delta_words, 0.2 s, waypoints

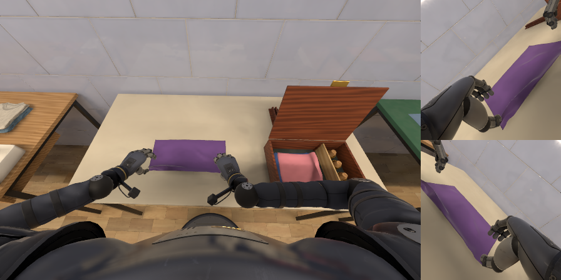R 42 617 248, -10 95 30, -33 -31 89, 45, tips 15 17 124, 21 77 125, 4 77 125, -12 78 122, -28 80 109. L -271 618 271, 10 95 30, -36 31 -88, 46, tips 15 -16 124, 21 -77 125, 4 -77 125, -12 -78 122, -28 -80 110. Base. Head 0 57. Camera 708, 0 84 54, 100 0 0

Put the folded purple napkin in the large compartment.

R left 10 up 4 away 5 tipnear 2 ccw 7 tipright 2 open 3t500498501i499501500m500501500r500501500l500501500 L right 11 up 4 away 16 tipnear 2 cw 7 tipleft 1 open 2t500501500i500500500m500498500r500498500l500499500 B500500500
